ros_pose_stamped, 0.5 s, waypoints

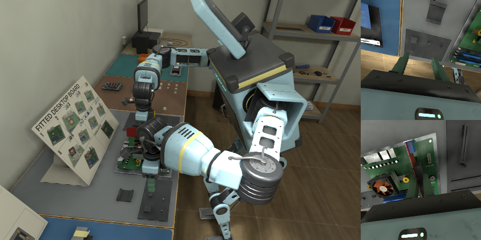R 491 11 85, 0 1 -100, -21 -98 0, 13. L 464 348 128, -1 1 -100, -21 -98 -1, 59. Base. Camera 492 896 764, -15 -81 -57, -99 14 7
right_pose: {position: {x: 0.4906, y: 0.0108, z: 0.0849}, orientation: {x: -0.995, y: 0.104, z: 0.002, w: 0.003}}
right_gripper: {position: 0.0129}
left_pose: {position: {x: 0.4639, y: 0.3479, z: 0.1283}, orientation: {x: -0.994, y: 0.106, z: 0.006, w: 0.004}}
left_gripper: {position: 0.0585}
base: {forward: 0.0000, left: 0.0000, turn_left: 0.000}

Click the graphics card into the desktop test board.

right_pose: {position: {x: 0.4899, y: 0.0108, z: 0.0681}, orientation: {x: -0.995, y: 0.104, z: 0.001, w: 0.000}}
right_gripper: {position: 0.0005}
left_pose: {position: {x: 0.4638, y: 0.3478, z: 0.1282}, orientation: {x: -0.994, y: 0.106, z: 0.006, w: 0.004}}
base: {forward: -0.0002, left: 0.0004, turn_left: 0.000}
